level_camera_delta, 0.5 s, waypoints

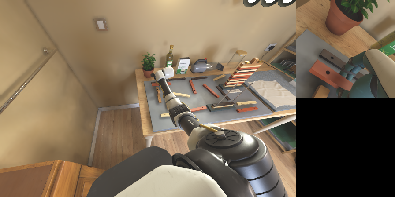R 115 602 662, 1 100 0, -11 0 99, 17, tips 15 32 124, 24 63 125, 6 63 125, -10 42 56, -22 42 51. Base. Head -29 49. Camera 666, 1 78 63, 100 -2 0

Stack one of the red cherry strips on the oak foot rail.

R621344487500475500485t502520493i499490497m499491496r500500500l501499500 B500500500
